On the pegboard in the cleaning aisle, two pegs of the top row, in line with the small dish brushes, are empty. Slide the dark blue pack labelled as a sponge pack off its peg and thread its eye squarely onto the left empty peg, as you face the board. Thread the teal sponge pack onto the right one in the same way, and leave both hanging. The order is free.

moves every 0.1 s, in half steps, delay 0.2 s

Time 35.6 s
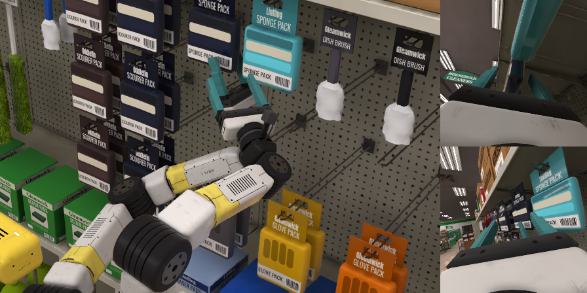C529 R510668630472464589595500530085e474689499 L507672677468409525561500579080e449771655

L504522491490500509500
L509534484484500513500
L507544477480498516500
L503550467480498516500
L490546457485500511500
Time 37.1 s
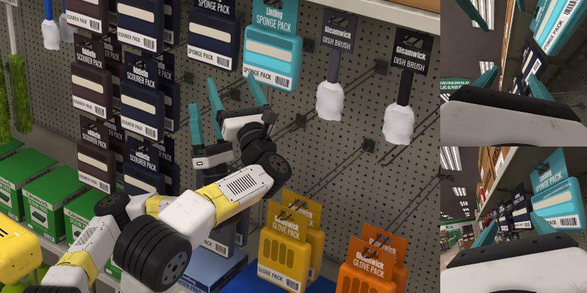C529 R510668630472464589595500530085e474689499 L496693648483412544559526576080e439787660

hold
hold
hold
hold
hold
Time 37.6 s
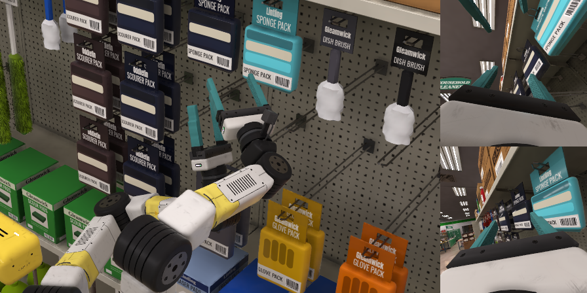C529 R510668630472464589595500530085e474689499 L496693648482412543559526577080e439787660

hold
hold
hold
hold
hold
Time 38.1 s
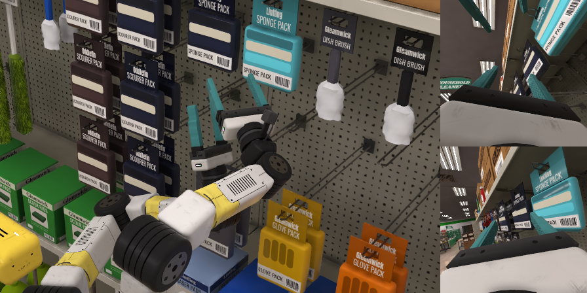C529 R510668630472464589595500530085e474689499 L496693648482412543559526577080e439787660

done
